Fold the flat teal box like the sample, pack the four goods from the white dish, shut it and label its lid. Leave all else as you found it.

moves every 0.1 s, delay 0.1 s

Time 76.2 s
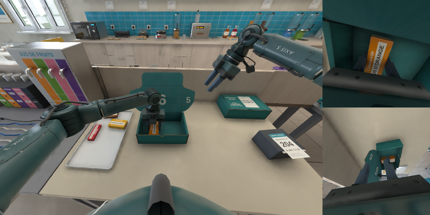C540 R553567362459591507500507400041e607532292 L490624348500600500600500500047e428562307 E500540

hold
L500500500500500500535
L500499500
L500497500
L499492500
L499474500
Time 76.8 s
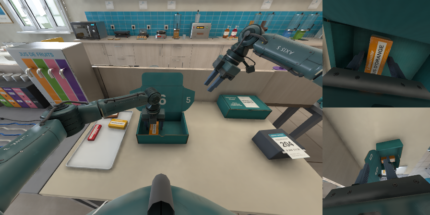C540 R553567362459591507500507400041e607532292 L490623348500600500600500499072e428562307 E500540

L499458499500499500500e495478504
L497458498500493500500e493477503
L494467497500485500500
L486478494499482500500
L477488491499482500500
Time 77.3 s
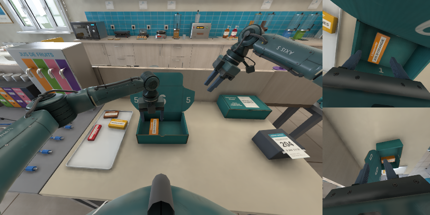C540 R553567362459591507500507400041e607532292 L488604347500600500599500514082e425553308 E500540

L472496491500481500500
L470500492500481500500
L470501495500482500500
L469501498500482500500
L469501499500482500500
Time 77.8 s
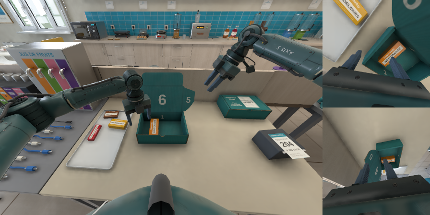C540 R553567362459591507500507400041e607532292 L472602343500600500588500548082e411554303 E500540

L469500500499481500500
L469500500499481500500e479496488
L469500500500482500500
L469500501500482500500
L469500501500482500500
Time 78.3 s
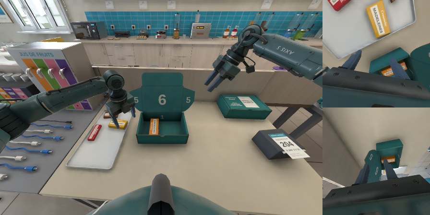C540 R553567362459591507500507400041e608532292 L454602343500600500565500576082e399553296 E500540

L469501502500482500500
L471501505500482500500
L477502514500481500500
L484503522500481500500
L492504527500482500500
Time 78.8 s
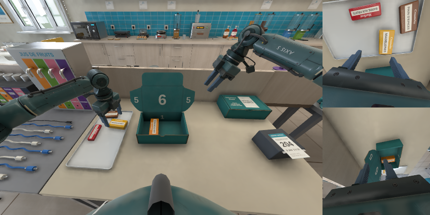C540 R553567362459591507500507400041e608532292 L439603348500600500534500594082e391554290 E500540

L497504528500483501500
L500502518500490501500
L501501506500497500500
L500500500
hold
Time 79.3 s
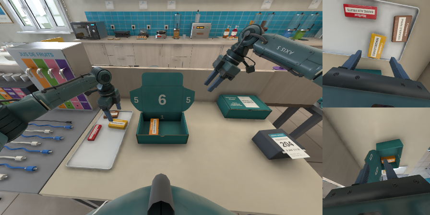C540 R553567362459591507500507400041e608532292 L438604357500600500515500599082e397554295 E500540

hold
hold
hold
L500514501500500500497
L499528501500501500496
L499533501e501510498
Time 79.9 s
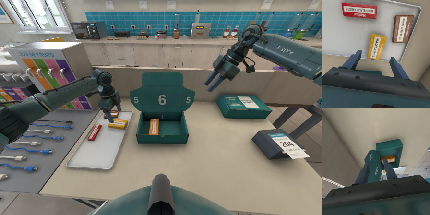C540 R553567362459591507500507400041e607532292 L438609357500600500515500599078e397555295 E500540

L500532501501500500497
L501526500
L500520500500500500497
L499513501
L500508500500500500497
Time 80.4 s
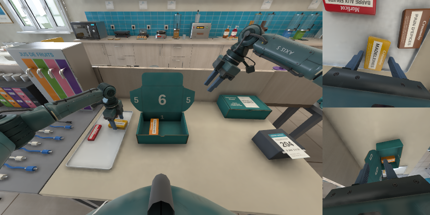C540 R553567362459591507500507400041e607532292 L438623357500600500516500599072e398561294 E500540

L500503500
L500501500500500500497
hold
L500500500500500500497
hold
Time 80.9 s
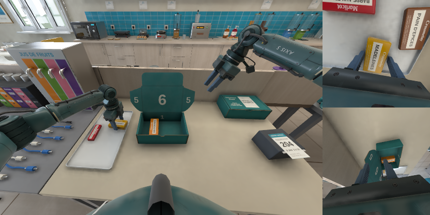C540 R553567362459591507500507400041e607532292 L438624357500600500516500599063e399562294 E500540

L500500500500500500497
hold
L500500500500500500497
hold
L500500500500500500497
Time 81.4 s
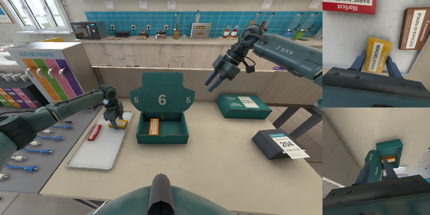C540 R553567362459591507500507400041e607532292 L438624357500600500516500599057e399562294 E500540

hold
L500500500500500500497
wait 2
L500497500
L500491500
L500473500500502500500
L500458498500504500500
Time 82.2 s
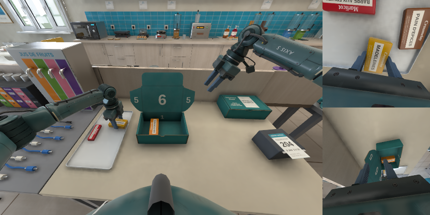C540 R553567362459591507500507400041e607532292 L438623357500600500516500599054e399561294 E500540

L500456491500510500500
L500464483500516500500e487483494
L505480474500519500500e485489490
L512493468500519500500
L525499476499519500500
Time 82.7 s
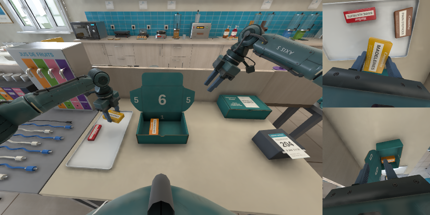C540 R553567362459591507500507400041e607532292 L439604350500600501537500593054e393553291 E500540

L536500489499519500500
L542500496500519500500
L542500499500519500500
L542500499500519500500
L542500500500518500500e529499518
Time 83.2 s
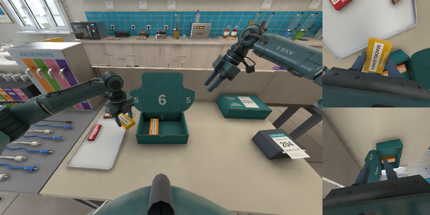C540 R553567362459591507500507400041e607532292 L457604343500600500568500573054e400555296 E500540

L542500500500519500500e530497517
L541499500500519500500e532497516
L541500499500519500500e533499514
L542500499500519500500e533499512
L542500500500518499500e535498511
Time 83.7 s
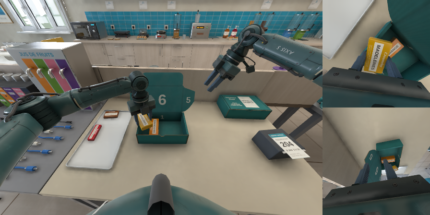C540 R553567362459591507500507400041e607532292 L480604343499600500590501544054e417554305 E500540

L542499502500518499500
L541499505501519500500
L540502509501519500500
L535512512500515500500
L528525513500511500500
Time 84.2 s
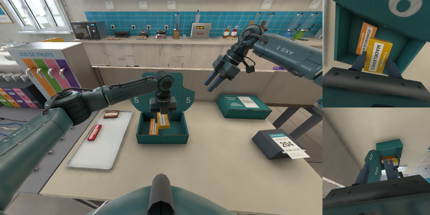C540 R553567362459591507500507400041e607532292 L503604345500600500600500509054e438553310 E500540

L516539508
L505546503
L500536501
L499520500
L500509500
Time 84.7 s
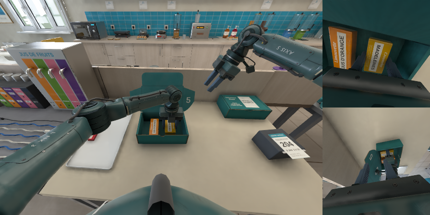C540 R553567362459591507500507400041e608532291 L511623349500600500600500500054e449561308 E500540

L500504500
L500502500
hold
hold
L500501500500500500528
L500500500e499496501
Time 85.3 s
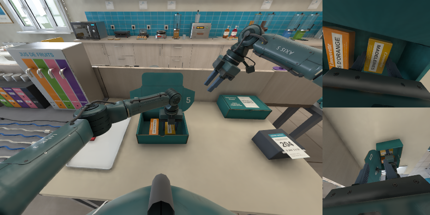C540 R553567362459591507500507400041e608532292 L511625349500600500600500500055e449563308 E500540

L499497500
L499491500
L500475500
L499458500
L492453500
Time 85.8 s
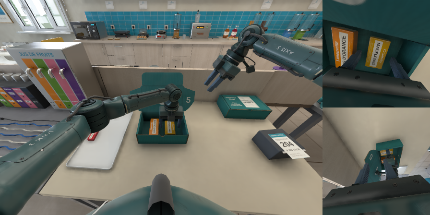C540 R553567362459591507500507400041e607532291 L511617349500600500600500500082e448559309 E500540

L482457500
L467474499e466486501
L454489499500499500500
L449498499500498500500
L448501499499498500500
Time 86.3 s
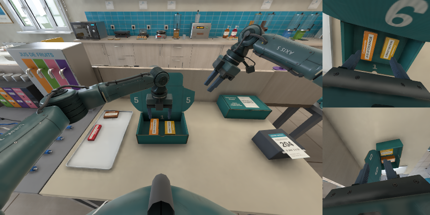C540 R553567362459591507500507400041e608532292 L492602348500600501600500501082e428552309 E500540

L449501499
L448501499499499501500
L449501499500498501500e461498484
L449501500500498500500e462497482
L449501500e465497481
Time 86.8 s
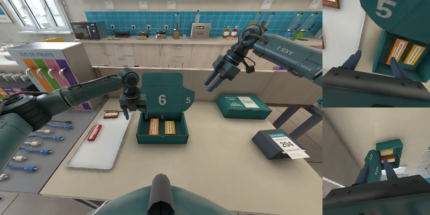C540 R553567362459591507500507400041e608532292 L466602348500600501600500504082e410552303 E500540

L449501500500499500500
L449501500500498500500
L450501503
L455501516499499501500
L462502529499498501500
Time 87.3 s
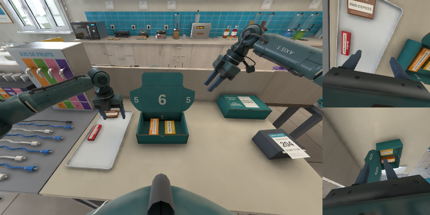C540 R553567362459591507500507400041e608532292 L436602351500600500600500506082e392551291 E500540

L471503539
L477503545501498500500
L481502545
L483502542501499501500
L488502530
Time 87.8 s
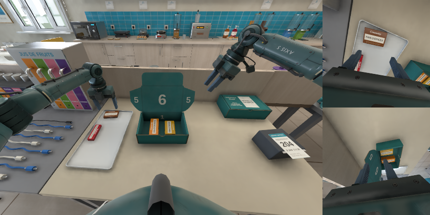C540 R553567362459591507500507400041e607532292 L423604371501600500600499509082e401551298 E500540

L496500513
hold
hold
hold
hold
hold
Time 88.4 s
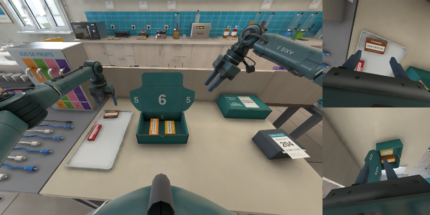C540 R553567362459591507500507400041e607532292 L421604376500600500600500509082e408550302 E500540

L500517499500500500516
L499533498e500512498
L499538499500499500500e503513500
L500535500
L500527499
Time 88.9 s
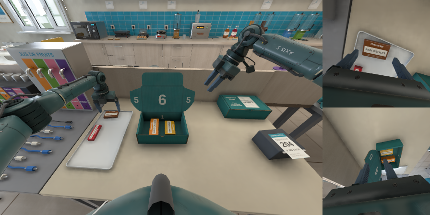C540 R553567362459591507500507400041e608532292 L421617376500600500599500510098e409554302 E500540

L500516500
L500508500
L501505500
hold
hold
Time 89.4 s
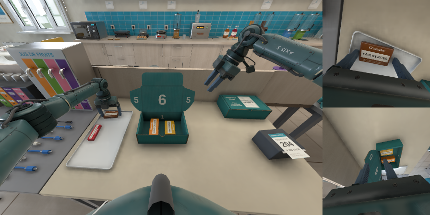C540 R553567362459591507500507400041e607532292 L421624375500600500599500510098e411558302 E500540

hold
L499500500500500500497
L498500500
hold
L500500500500500500497
hold
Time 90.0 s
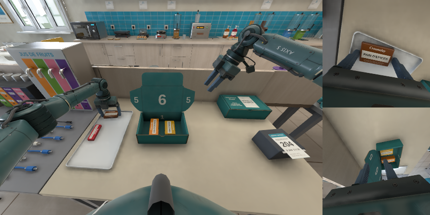C540 R553567362459591507500507400041e607532292 L421624375500600500599500510092e411558302 E500540

L500500500500500500497
hold
L500500500500500500497
hold
L500500500500500500497
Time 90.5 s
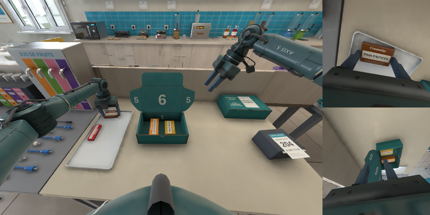C540 R553567362459591507500507400041e607532292 L421624375500600500599500510086e411558302 E500540

hold
hold
L500497500
L500491500
L500472500
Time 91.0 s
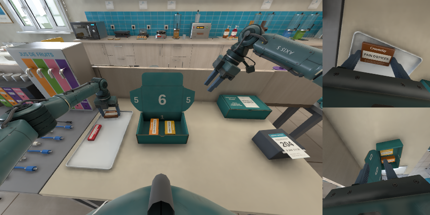C540 R553567362459591507500507400041e607532292 L421624375500600500599500510085e411558302 E500540

L501456497
L506454486500501500500
L513464474e471485484
L518480462499502500500
L522494454
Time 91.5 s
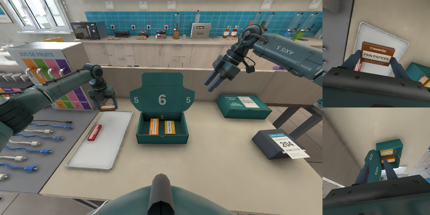C540 R553567362459591507500507400041e607532292 L424604368499600501600500509085e401550298 E500540

L528501453499502499500
L533502458
L542501472499501499500
L551501485499502500500e518501515
L555501494e527500521
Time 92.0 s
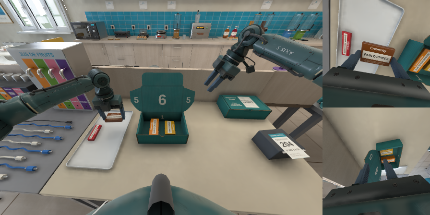C540 R553567362459591507500507400041e608532292 L446603347500600500600500505085e395552293 E500540

L555500497500502500500e532503522
L554500498500502499500e534503521
L554501498500502499500e538501521
L554500499
L554499498500502500500
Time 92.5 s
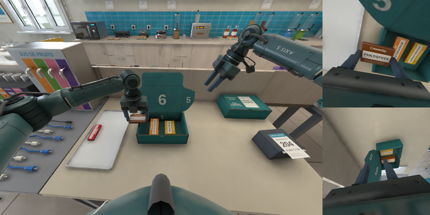C540 R553567362459591507500507400041e607532292 L473603346500600500600500502085e410553303 E500540

L554500498
L554501498
L552503498501501500500
L550508498e544501504
L535525499500501499500e531508500
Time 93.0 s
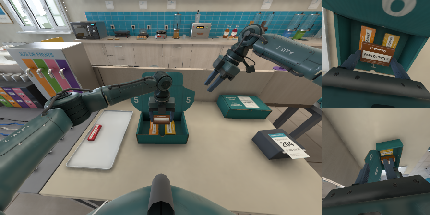C540 R553567362459591507500507400041e607532292 L503605345499600500600501500085e435553310 E500540

L518539500e517517497
L506533501
L501519500
L500509500
L499504500
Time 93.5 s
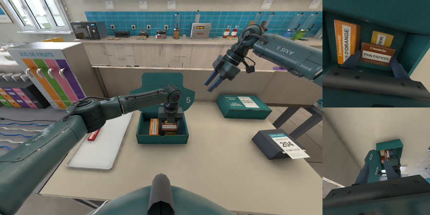C540 R553567362459591507500507400041e607532292 L510619345500600500600500499085e445559309 E500540

L499502500
hold
hold
L500501500500500500509
L500500500
L500498500
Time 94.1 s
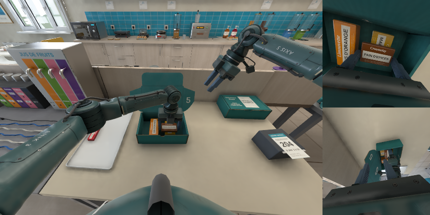C540 R553567362459591507500507400041e607532292 L510619345500600500600500499092e445560309 E500540

L500492500
L499475500
L497460499500499500500
L486462497500496500500
L473474495500493500500e471487501
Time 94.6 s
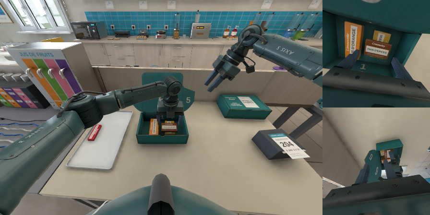C540 R553567362459591507500507400041e607532292 L509607345500600500600500501094e444556310 E500540

L465488496500488500500
L463498497499484500500
L462502497499482500500
L462502498500482500500
L462501500500483500500
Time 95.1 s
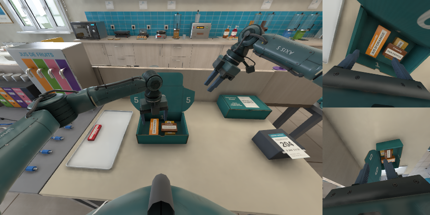C540 R553567362459591507500507400041e607532292 L489603343500600500596500527094e426554308 E500540

L462501500499483500500
L462501500499482500500e470500488
L462501500500482500500e472497488
L462501500500482500500
L462501500500483500500
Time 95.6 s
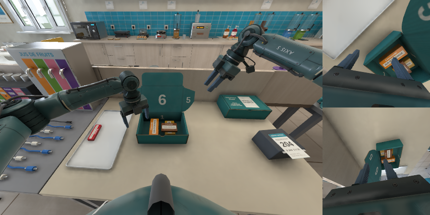C540 R553567362459591507500507400041e607532292 L468603343500600500581499558094e408554302 E500540

L462501500500483501500
L463501500500482501500
L462502500500482500500
L462501500500483500500
L461501500500482500500
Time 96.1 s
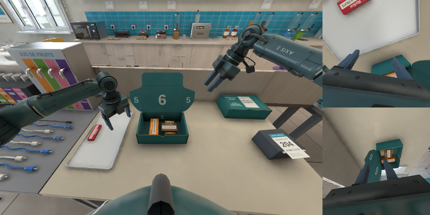C540 R553567362459591507500507400041e607532292 L447604342500600501557500582094e394555292 E500540

L462501500499482500500e481494483
L462501500499482500500e482495482
L462501500500482500500e483497481
L462501500500483500500
L462501500500483500500
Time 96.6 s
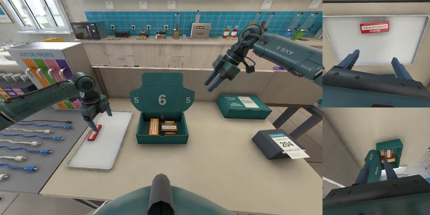C540 R553567362459591507500507400041e608532292 L426604342500600500526500596094e384553282 E500540

L462501500500482500500
L464501500500483500500
L478501500500490500500
L493500500
hold
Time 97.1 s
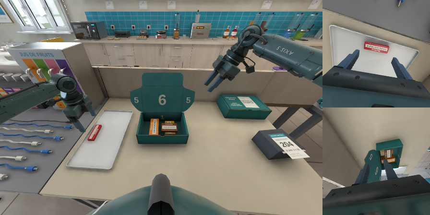C540 R553567362459591507500507400041e608532292 L410605342501600500501500600094e378552275 E500540

L500500500500500501500
hold
hold
hold
L501516501500499500516
L500532502
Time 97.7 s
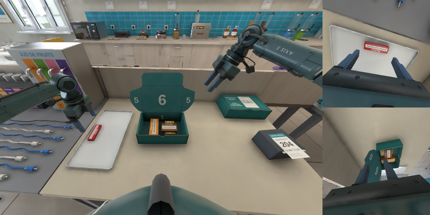C540 R553567362459591507500507400041e608532292 L410605342500600500501500600094e378552275 E500540

R500500500 L500538501500499500500
L500535501
L500526500
L500516500
L500509500
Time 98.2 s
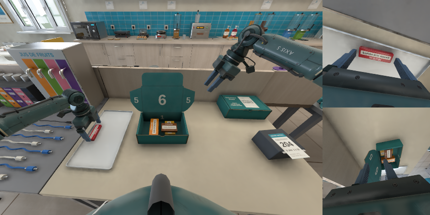C540 R553567362459591507500507400041e608532291 L410622343500600500499500600110e380558275 E500540

L500505500
L501502500
hold
hold
L500500500
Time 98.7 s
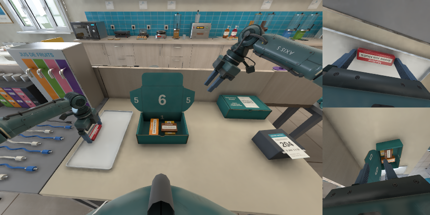C540 R553567362459591507500507400041e608532291 L410625343499600500499500600110e380559275 E500540

L500500500500499499497
hold
L499500500500500500497
hold
L500500500500500500497
hold
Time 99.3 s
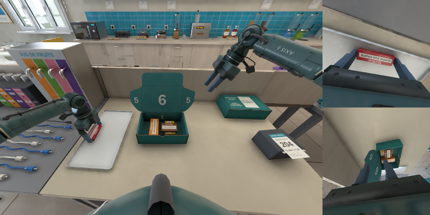C540 R553567362459591507500507400041e608532291 L410625343500600500498500600101e380559275 E500540

L500500500500500500497
hold
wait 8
L500497500
L500491500e499493502
L500475500500502500500
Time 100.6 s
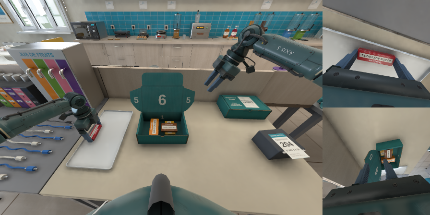C540 R553567362459591507500507400041e608532291 L410624343500600500498500600100e380559275 E500540

L501460500500505500500
L504459499500511500500
L510467500500517500500
L520478500500519501500
L529487501500519501500
